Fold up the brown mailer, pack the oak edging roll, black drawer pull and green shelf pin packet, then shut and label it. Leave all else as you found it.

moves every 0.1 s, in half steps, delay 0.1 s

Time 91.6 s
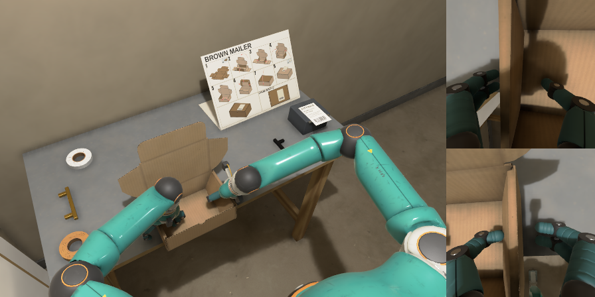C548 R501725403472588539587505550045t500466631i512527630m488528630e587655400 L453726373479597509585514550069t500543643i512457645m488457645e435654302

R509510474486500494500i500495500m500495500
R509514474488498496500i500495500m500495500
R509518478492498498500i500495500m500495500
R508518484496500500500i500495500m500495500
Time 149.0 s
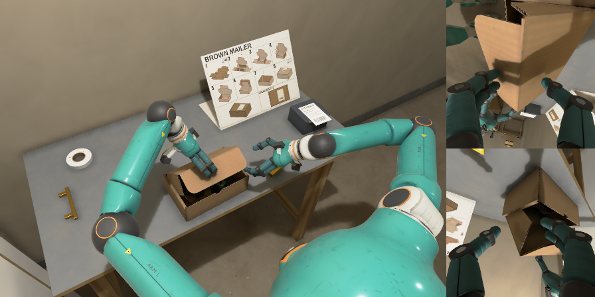C548 R529696422427561531472515405072t500456646i512542647m488549645e645659416 L485686405541591510445516582069t500544645i512458647m488457647e446653329

R538494553513476476500 Li500503500
R512498554519464465500
R496502552523456455500 Li500502500
R486506550525446451500 Li500501500
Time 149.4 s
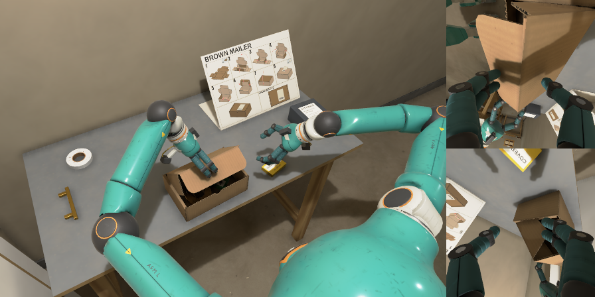C548 R533696433437574523502531405070t500456646i512543647m488543647e644651416 L485686405541591510445515582069t500544645i512459647m488457647e446653329

R482506551522436449500
R480506553520430449500
R478508551519428453500 Li500500501
R467508547523426463500 Li500500501
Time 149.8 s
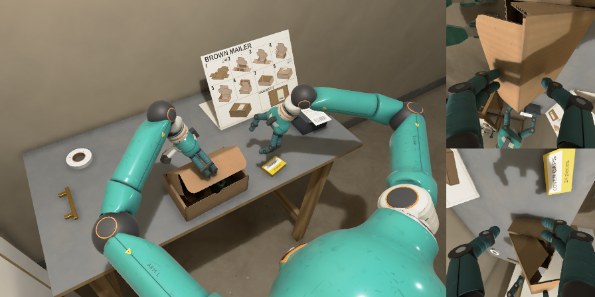C548 R529698444460591509559533427070t500456646i512543647m488543647e625655425 L485686405540591510444515582069t500544645i512459647m488457647e446653329

R455508541527424473500 Li500499500
R445508536529424481500 L502504498504500504500
R439506534532422487500 L504510496510500506500
R435506532534420489500 L504514492514500508500
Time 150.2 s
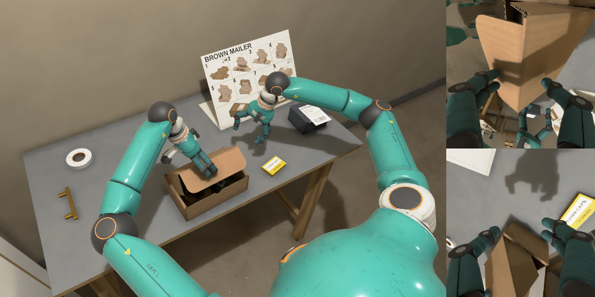C548 R518699452470595508593531480070t500456646i512543647m488543647e607657427 L485687405538591513444511582070t500544645i512457647m488457647e445654328

R433508528534420489500 L506516492516500510500
R428512512530426487500 L504516492516500512500
R420516492526432485500 L504518492516500512500
R411520473522436485500 L502520498516500512500
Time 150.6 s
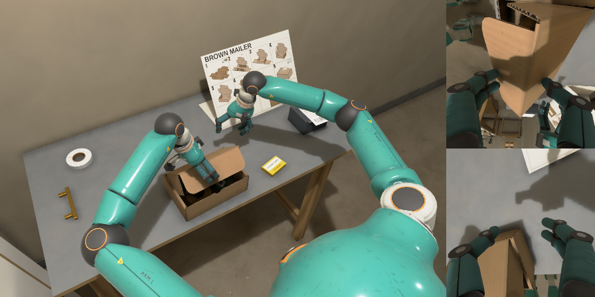C548 R502702455473596512590520540070t500456646i512543647m488543647e588657426 L486690403531592525444497583070t500544645i512457647m488457647e441655322

R403524457519442483500 L498522504516500512500
R404530449516452486500 L492526510512500508500
R410536445512462488500 L486526516i500501500
R432538452508476494500 L485522524498500498500
